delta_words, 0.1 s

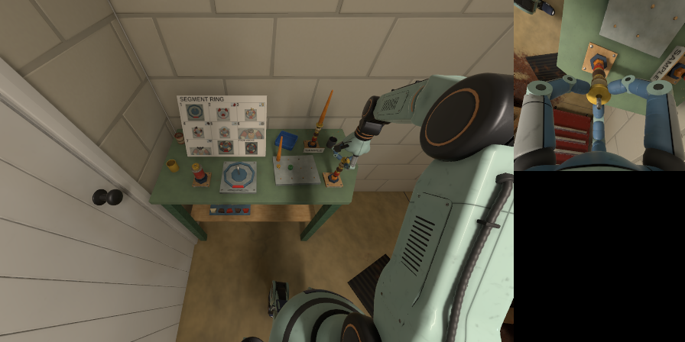R 368 566 447, -1 100 1, 16 0 99, 29, tips 0 -23 133, 20 10 132, -19 10 132. Base. Camera 713, 0 82 58, 100 0 0

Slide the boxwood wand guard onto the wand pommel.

R right 0 close 3t500500499i499500500m501500500
